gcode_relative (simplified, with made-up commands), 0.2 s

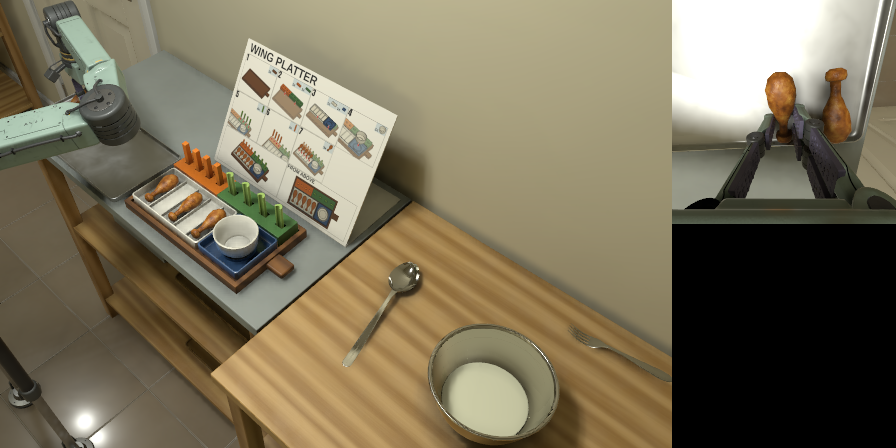R 622 112 29, 0 0 -100, 9 100 0, 22. Base. Camera 28 -1244 1035, 51 45 -74, 66 -75 0

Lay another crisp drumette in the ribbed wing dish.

G91 G1 X0.0 Y0.0 Z0.0 A0.0 B0.0 C0.0 S17.7
